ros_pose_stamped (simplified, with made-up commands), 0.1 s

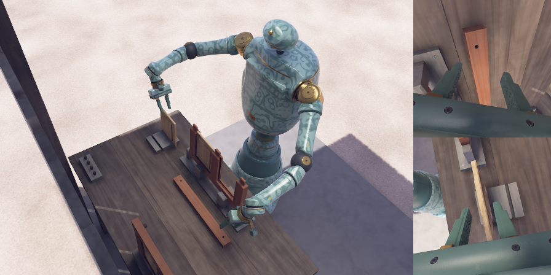R 524 -269 1050, 0 50 -86, 100 0 0, 36. L 602 424 939, 32 -27 -91, 87 -30 39, 63. Base. Camera 1158 961 2388, -40 -53 -75, -83 56 4
right_pose: {position: {x: 0.5241, y: -0.2687, z: 1.0496}, orientation: {x: -0.683, y: -0.683, z: -0.184, w: 0.184}}
right_gripper: {position: 0.0360}
left_pose: {position: {x: 0.6021, y: 0.4238, z: 0.9388}, orientation: {x: 0.803, y: 0.556, z: 0.056, w: 0.206}}
left_gripper: {position: 0.0628}
base: {forward: 0.0000, left: 0.0000, turn_left: 0.000}

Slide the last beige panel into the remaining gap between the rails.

right_pose: {position: {x: 0.5248, y: -0.2574, z: 1.0291}, orientation: {x: -0.683, y: -0.683, z: -0.184, w: 0.184}}
left_pose: {position: {x: 0.6022, y: 0.4239, z: 0.9386}, orientation: {x: 0.803, y: 0.556, z: 0.056, w: 0.206}}
base: {forward: -0.0001, left: 0.0000, turn_left: 0.000}
